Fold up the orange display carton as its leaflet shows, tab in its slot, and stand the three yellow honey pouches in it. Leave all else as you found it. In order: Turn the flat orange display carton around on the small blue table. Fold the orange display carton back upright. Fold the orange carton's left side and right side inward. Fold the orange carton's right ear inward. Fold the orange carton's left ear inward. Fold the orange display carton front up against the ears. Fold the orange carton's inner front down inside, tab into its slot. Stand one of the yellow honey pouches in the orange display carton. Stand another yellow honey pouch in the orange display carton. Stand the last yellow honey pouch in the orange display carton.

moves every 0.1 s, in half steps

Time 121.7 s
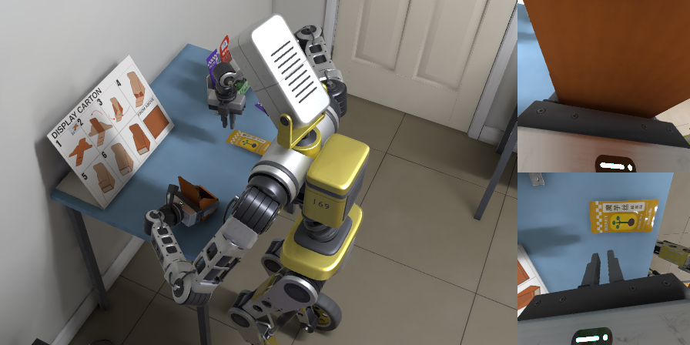C549 R483877620504600498594496467015e546808644 L467891557566527570573500431083e463862456

R523556573501532498500
R517542553501524498500
R512530535501516498500
R505514518
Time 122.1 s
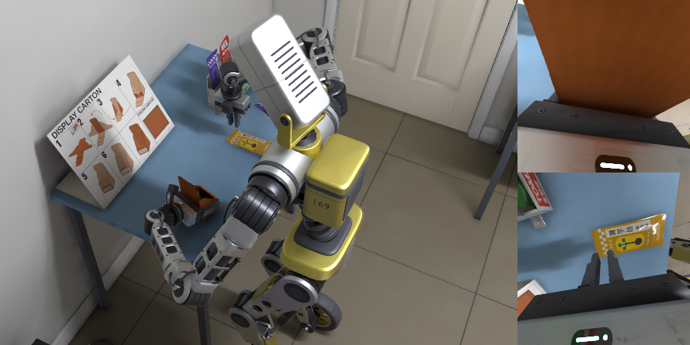C549 R486886630505600497588494452015e552810644 L467891557566527570573500431083e463862456

R501504506500502500500
hold
hold
R493528500502498501517
R486556500
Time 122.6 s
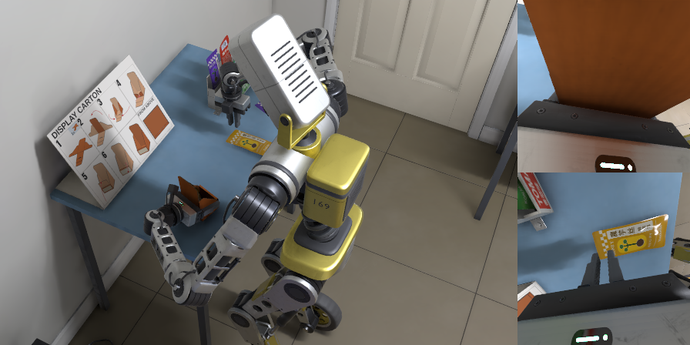C549 R486886631504600497588495452015e551811644 L467891557566527570573500431083e463862456

R489562498500498500500 L500500500
R496550499e483514496
R500536500e489506498
R500522500
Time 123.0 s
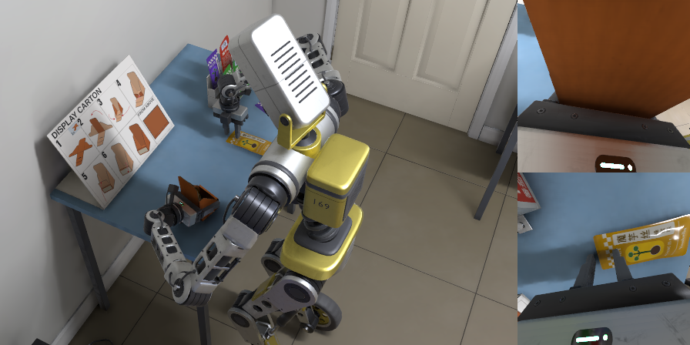C549 R484899631504600498588495453032e547815643 L467891557566527570573500431083e463862455

R501512498
hold
R500500500
hold
R500500500500500500468
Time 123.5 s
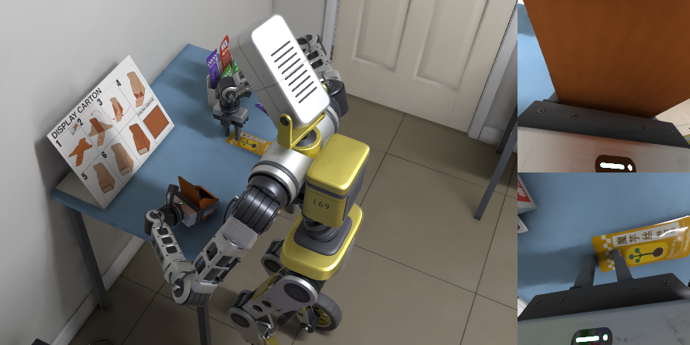C549 R484901630504600498588495453032e546816643 L467891557566527570573500431083e463862455

hold
hold
hold
hold
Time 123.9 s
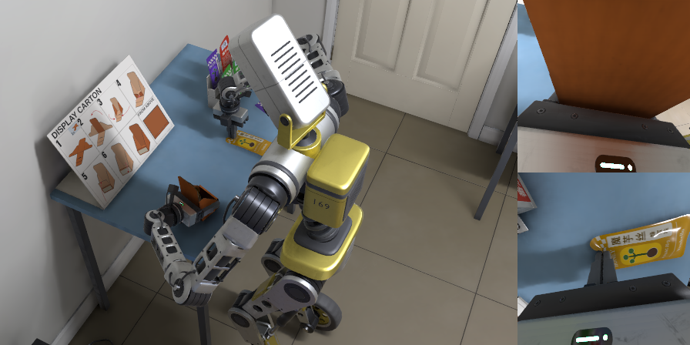C549 R484900630504600498588495453002e546815643 L467891557566527570573500431083e463862455

hold
hold
R503490499
R504474498
